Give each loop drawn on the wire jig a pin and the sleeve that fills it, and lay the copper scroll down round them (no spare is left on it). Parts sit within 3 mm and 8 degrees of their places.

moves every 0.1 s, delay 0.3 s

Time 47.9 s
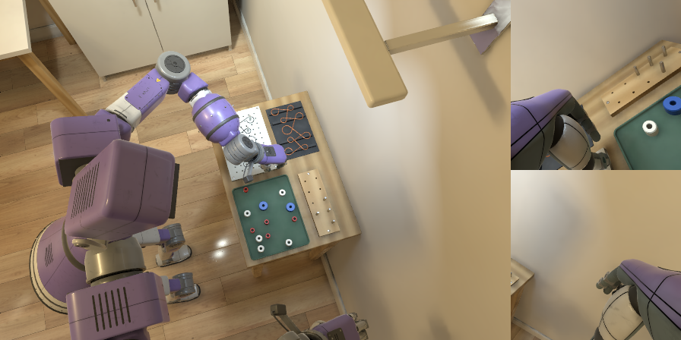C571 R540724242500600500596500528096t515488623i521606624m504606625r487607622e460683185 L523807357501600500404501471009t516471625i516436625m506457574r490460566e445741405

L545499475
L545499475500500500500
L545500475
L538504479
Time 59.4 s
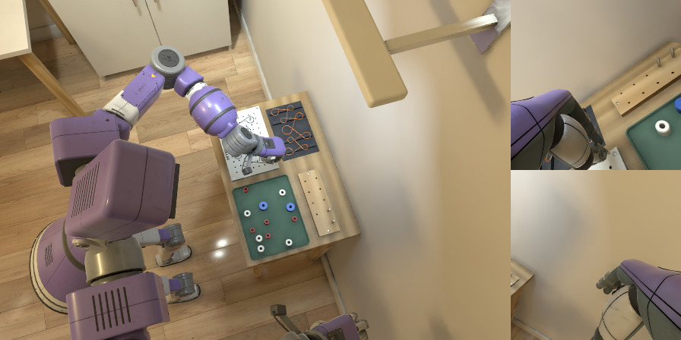C571 R540724242500600500596500528096t515488623i521606624m504606625r487607622e460683185 L511802369501600501404501471000t515462624i517445625m507455563r490458556e432737412

L486516516
L493521508
L498520503
L499513500
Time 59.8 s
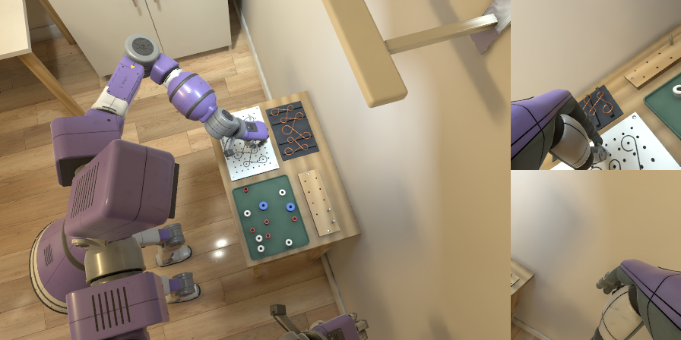C571 R540724242500600500596500528096t515488623i521606624m504606625r487607622e460683185 L500807381500600501404501471000t515462624i517445625m507455563r490457556e418735416

hold
hold
hold
hold
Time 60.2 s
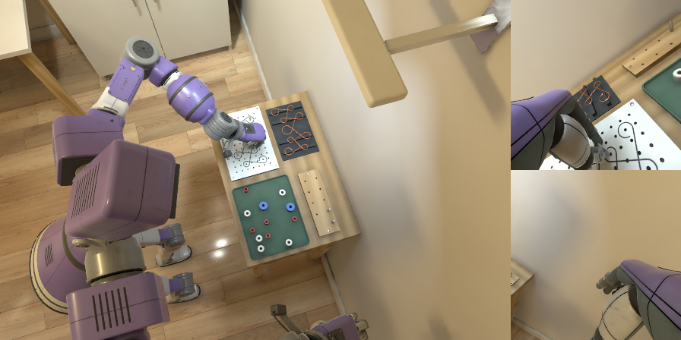C571 R540724242500600500596500528096t515488623i521606624m504606625r487607622e460683185 L499812381500600501404500471000t515462624i517445625m507455563r490457556e418737416

L501501500
L501502500
L500503500
L500504500
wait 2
